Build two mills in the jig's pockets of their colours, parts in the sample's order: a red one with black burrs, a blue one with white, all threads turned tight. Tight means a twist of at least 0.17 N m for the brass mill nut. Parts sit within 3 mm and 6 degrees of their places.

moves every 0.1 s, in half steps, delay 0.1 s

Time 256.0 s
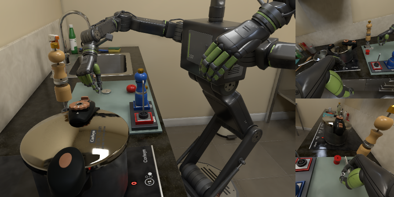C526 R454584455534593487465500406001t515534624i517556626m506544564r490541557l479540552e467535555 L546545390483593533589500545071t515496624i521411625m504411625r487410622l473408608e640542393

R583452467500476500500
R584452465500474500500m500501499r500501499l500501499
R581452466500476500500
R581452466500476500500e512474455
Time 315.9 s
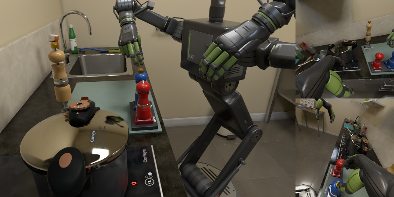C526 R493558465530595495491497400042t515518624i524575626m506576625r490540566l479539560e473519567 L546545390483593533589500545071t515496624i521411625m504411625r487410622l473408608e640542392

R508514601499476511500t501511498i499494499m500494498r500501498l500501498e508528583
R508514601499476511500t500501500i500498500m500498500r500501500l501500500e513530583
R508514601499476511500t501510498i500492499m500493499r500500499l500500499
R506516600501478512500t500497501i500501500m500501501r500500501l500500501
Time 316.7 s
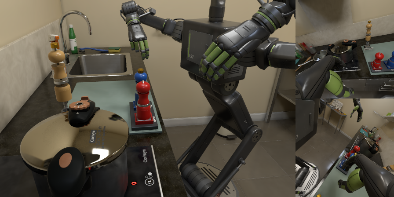C526 R495568509512599500526497404035t515522625i523571625m506572625r490540566l478539560e484536604 L546545390483593533589500545071t515496624i521411625m504411625r487410622l473408608e640542393

R506564571499476511500
R504580552499478511500
R504590531500480509500
R503592515500482509500
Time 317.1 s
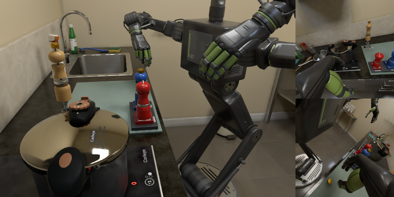C526 R496585521503600500542499409035t515521625i523571625m506572626r490540566l478539560e492545614 L547545391483593533589500545071t515496624i521411625m504411625r487410622l473408608e640542393

R502582505499488506500e504512502
R502568501
R500548500499498502500
R502530501
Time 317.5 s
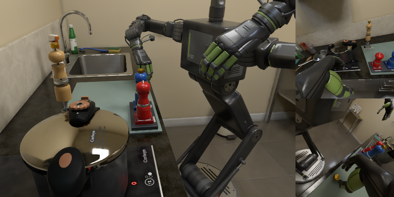C526 R496601522500600500547500412035t515521625i523571625m506572626r490540566l478539560e492548615 L547545391483593533589500545071t515496624i521411625m504411625r487410622l473408608e640542392

R501514503
hold
R500498500
hold
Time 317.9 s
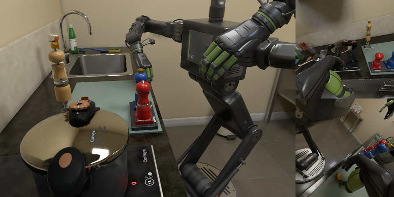C526 R496603522500600500547500412035t515521625i523571625m506572626r490540566l478539560e492548615 L547545391483593533589500545071t515496624i521411625m504411625r487410622l473408608e640542392

hold
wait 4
R498500499
hold
hold
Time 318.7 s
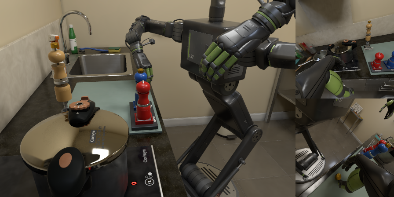C526 R496603521500600500547500412035t515521625i523571625m506572626r490540566l478539560e492548614 L547545391483593533589500545071t515496624i521411625m504411625r487410622l473408608e640542392

hold
R499512502
R497526501
R497532501
R497532501
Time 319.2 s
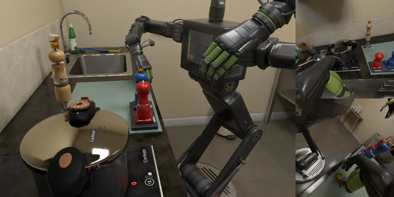C526 R496607521500600500547500412035t515521625i523571625m506572626r490540566l478539560e491549614 L547545391483593533589500545071t515496624i521411625m504411625r487410622l473408608e640542392

R499524502
R499516502
R499508502
hold
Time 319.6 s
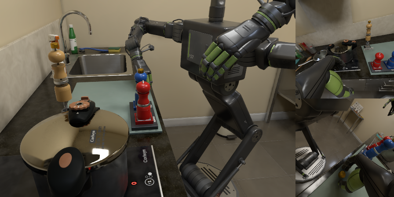C526 R495612521500600500547500412035t515521625i523571625m506572626r490540566l478539560e491550613 L547545391483593533589500545071t515496624i521411625m504411625r487410622l473408608e640542392

hold
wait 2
R504498502
hold
hold
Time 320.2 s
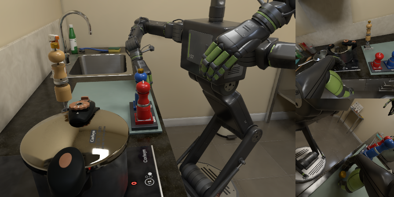C526 R496612521500600500547500412035t515521625i523571625m506572626r490540566l478539560e491550614 L546545391483593533589500545071t515496624i521411625m504411625r487410622l473408608e640542392

R501500503
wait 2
Rt500506500i500496500m500494500
hold
Rt500506500i500496500m500494500
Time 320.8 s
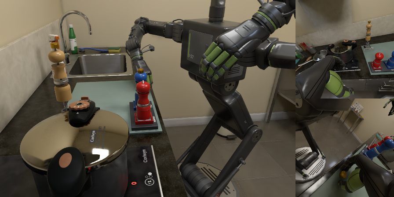C526 R496612522500600500547500412030t515524625i524569625m506569626r490540566l478539560e491550614 L547545391483593533589500545071t515496624i521411625m504411625r487410622l473408608e640542392

Rt500505500i500496500m500494500
Rt500505500i500496500m500494500
Rt500505499i500496500m500494499
Rt499500499i500496500m500500499
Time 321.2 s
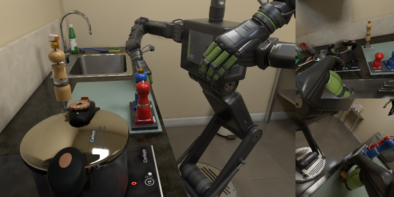C526 R496612522500600500547500412020t516529625i524565625m506563626r490540566l478539560e491550614 L547545391483593533589500545071t515496624i521411625m504411625r487410622l473408608e640542392

Ri500495500
Rt500506499i500499500m500496499
Rt502514497i499498499m500493498r500500498l501500498
R500494500r500500497
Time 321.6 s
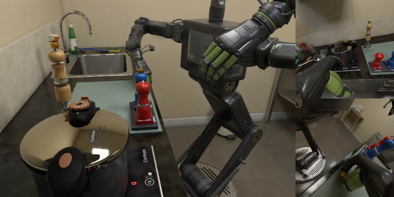C526 R496612522500600500547500412018t515528624i524562626m506562625r490540566l478539560e491550614 L547545391483593533589500545071t515496624i521411625m504411625r487410622l473408608e640542392

R499476502t501513496i499495498m500493497l501500497
R499454502i499493498m500492497r500500497
R500426500500498500500r500500497l500500497
R498406499500496500500t500513497r500500497
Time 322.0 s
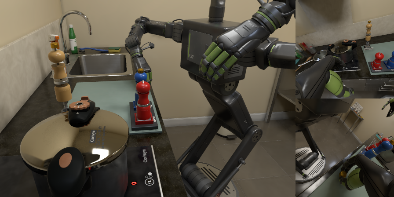C526 R496605522500600500547500412016t516531624i523563625m506562626r490540562l479539556e492548614 L546545391483593533589500545071t515496624i521411625m504411625r487410622l473408608e640542392

R498398495500494500500t500515495m499491496r500500497l500500498e492470489
R499396484500490500500t501517495i499492498m499490496r500500497l500501498e479460475
R498402465500488500500t501518494i499492497l500501498
R497412446501488498500r500501498l500501498
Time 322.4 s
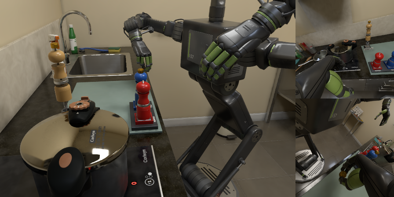C526 R496582519499600499552500415015t516532624i524562625m506561625r491540558l479540553e488541609 L547545391483593533589500545071t515496624i521411625m504411625r487410622l473408608e639542392

R496428426501488498500l500501498
R496444412500488500500
R496458403499488502500r499501499l500501499
R498468400499488502500e460460391
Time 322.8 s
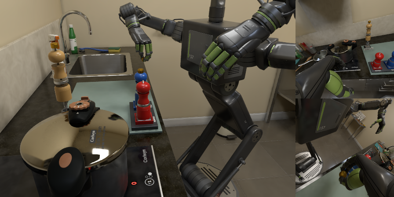C526 R495567502500600500561500420015t516532624i524562625m506561625r491541557l478541551e476531589 L546545390483593533589500545071t515496624i521411625m504411625r487410622l473408608e639542392

R499474398500488500500e470464389
R497474397500486500500t500517495r500502499e478472387
R497474397499486502500e487480387
R499472398497488501500e496482387
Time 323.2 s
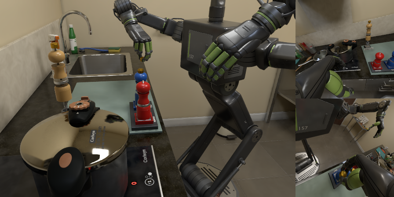C526 R494562481500600500567500426015t516532624i524562625m506561625r490542556l478542551e471525570 L546545390483593533589500545071t515496624i521411625m504411625r487410622l473408608e640542392

R500472401497488501500e504486389
R497472402497488501500e513488389
R498476400499488502500e524492386
R500480401499488502500e532498383
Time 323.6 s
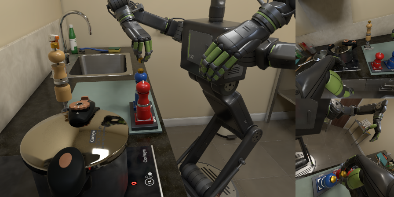C526 R493555455500600500575500434015t516532624i524562625m506561625r490543556l478542551e473521537 L546545390483593533589500545071t515496624i521411625m504411625r487410622l473408608e639542392

R499494411497490501500e532506399
R498510427497494501500e530514416
R497532458e515520454
R499546484499498502500t499514495i499494498m500491496e502524479
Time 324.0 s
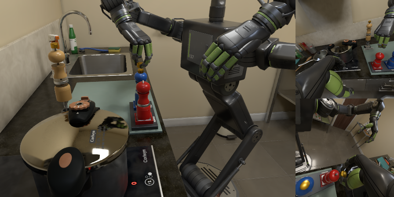C526 R493555437500600499579500439015t516532624i524562625m506561625r490543556l478542551e478523522 L547545390483593533589500545071t515496624i521411625m504411625r487410622l473408608e640542392

R498540499t499512496i499495498m500492496e496520495
R501530503i499495499
R503514504m500492497
R503504504
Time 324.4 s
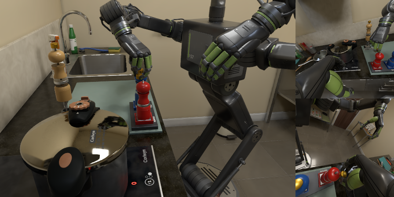C526 R493564434499600499580500440015t516531624i524562625m506561625r490543556l478542551e478527520 L546545390483593533589500545071t515496624i521411625m504411625r487410622l473408608e639542392

hold
hold
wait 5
R502496505
hold
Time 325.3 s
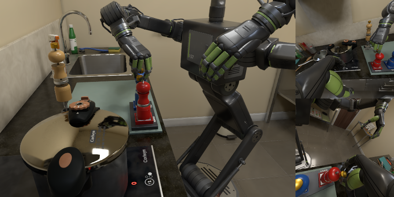C526 R493565435499600499580500440015t516531624i524562625m506561626r490543556l478542551e477528520 L546545390483593533589500545071t515496624i521411625m504411625r487410622l473408608e640542392

hold
R503498504
hold
R503498504
R508498511
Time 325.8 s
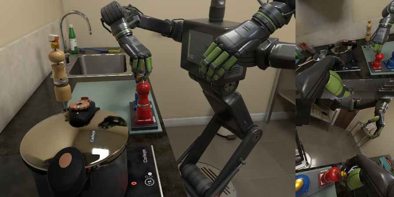C526 R493565435499600499580500440015t516531624i524562625m506561626r490543556l478542551e477528520 L546545390483593533589500545071t515496624i521411625m504411625r487410622l473408608e640542392

R514500516
R514498516t499512497m500491496
R510498512
R505502507
